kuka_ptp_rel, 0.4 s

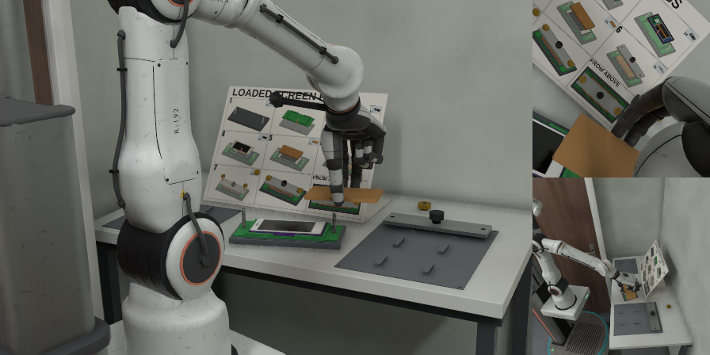R joints -2 -6 123 18 33 -50, 568 82 113, 3 -1 -100, 92 39 2, 64, tips 22 24 176, 34 109 178, 9 110 178, -15 61 80, -31 60 72. Torso joints 433. Base. Camera -497 -710 519, 70 66 -27, 68 -73 -3

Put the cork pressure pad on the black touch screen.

PTP_REL {A1 -10.97, A2 -1.53, A3 4.62, A4 -2.13, A5 -5.61, A6 8.53}
GRIP(49.5)
